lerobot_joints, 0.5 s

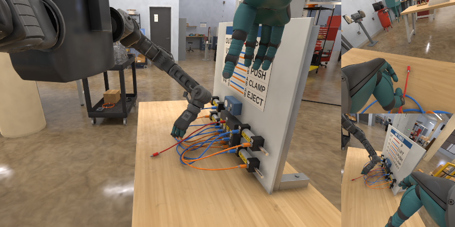R joints 107 62 -94 95 -53 75 148, 512 -244 513, -17 7 -98, 39 92 0, 96, tips 15 -12 123, 21 106 124, 4 106 125, -13 107 122. L joints 29 56 -63 104 -93 77 108, 307 239 96, -19 22 -96, 42 90 12, 9, tips 17 -30 107, 18 -65 108, 6 -43 74, -10 -41 66. Torso joints 569. Base. Camera 478 -629 575, -22 90 -38, 97 24 0
{"right_j1.pos": 107.2, "right_j2.pos": 62.2, "right_j3.pos": -93.9, "right_j4.pos": 94.6, "right_j5.pos": -52.8, "right_j6.pos": 74.6, "right_j7.pos": 148.1, "right_grip.pos": 100, "right_thumb_x.pos": 15.0, "right_thumb_y.pos": -12.1, "right_thumb_z.pos": 123.1, "right_index_x.pos": 21.1, "right_index_y.pos": 105.7, "right_index_z.pos": 124.2, "right_middle_x.pos": 4.0, "right_middle_y.pos": 106.3, "right_middle_z.pos": 125.3, "right_ring_x.pos": -12.5, "right_ring_y.pos": 106.7, "right_ring_z.pos": 121.6, "left_j1.pos": 29.1, "left_j2.pos": 56.0, "left_j3.pos": -62.7, "left_j4.pos": 103.8, "left_j5.pos": -92.9, "left_j6.pos": 77.3, "left_j7.pos": 107.7, "left_grip.pos": 9, "left_thumb_x.pos": 16.9, "left_thumb_y.pos": -30.2, "left_thumb_z.pos": 106.5, "left_index_x.pos": 18.0, "left_index_y.pos": -64.6, "left_index_z.pos": 107.6, "left_middle_x.pos": 5.9, "left_middle_y.pos": -43.2, "left_middle_z.pos": 73.7, "left_ring_x.pos": -10.0, "left_ring_y.pos": -40.6, "left_ring_z.pos": 66.2, "t1.pos": 569.2, "forward.pos": 0.0, "left.pos": 0.0, "turn_left.pos": 0.0}

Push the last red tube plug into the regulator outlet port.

{"right_j1.pos": 107.2, "right_j2.pos": 62.2, "right_j3.pos": -93.9, "right_j4.pos": 94.6, "right_j5.pos": -52.9, "right_j6.pos": 74.6, "right_j7.pos": 148.1, "right_grip.pos": 100, "right_thumb_x.pos": 14.9, "right_thumb_y.pos": -12.0, "right_thumb_z.pos": 123.1, "right_index_x.pos": 21.1, "right_index_y.pos": 105.6, "right_index_z.pos": 124.3, "right_middle_x.pos": 3.9, "right_middle_y.pos": 106.3, "right_middle_z.pos": 125.3, "right_ring_x.pos": -12.6, "right_ring_y.pos": 106.7, "right_ring_z.pos": 121.6, "left_j1.pos": 11.1, "left_j2.pos": 68.0, "left_j3.pos": -58.5, "left_j4.pos": 114.5, "left_j5.pos": -92.5, "left_j6.pos": 41.4, "left_j7.pos": 135.3, "left_grip.pos": 9, "left_thumb_x.pos": 17.0, "left_thumb_y.pos": -30.3, "left_thumb_z.pos": 106.5, "left_index_x.pos": 18.0, "left_index_y.pos": -64.5, "left_index_z.pos": 107.5, "left_middle_x.pos": 5.8, "left_middle_y.pos": -43.5, "left_middle_z.pos": 73.6, "left_ring_x.pos": -10.0, "left_ring_y.pos": -40.6, "left_ring_z.pos": 65.5, "t1.pos": 569.2, "forward.pos": 0.0, "left.pos": 0.0, "turn_left.pos": 0.0}
